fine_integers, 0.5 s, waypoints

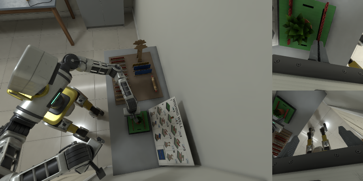R 450 -143 449, 0 0 -100, -10 -100 0, 110. L 500 150 95, 10 -15 -98, -84 -54 0, 3. Base. Camera 584 -62 1123, -13 38 -92, 91 42 4
45018,-14322,44926,31344,-1494,54,11000,50027,14983,9550,26746,-14623,2415,271,0,0,0

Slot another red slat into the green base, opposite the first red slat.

44993,-14329,44940,31344,-1495,53,11000,50036,15036,7344,26759,-14610,2442,0,-26,1,-1
